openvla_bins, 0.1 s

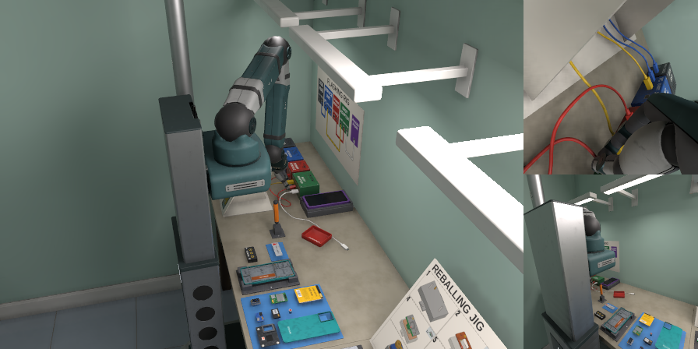R 102 45 1949, 46 78 43, -18 -40 90, 0, tips 18 42 124, 16 53 125, 7 44 70. Base. Camera 1095, -3 -85 -52

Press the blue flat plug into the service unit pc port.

126 128 127 128 128 128 1 128 124 128 128 131 128 128 128 129 128 128 128
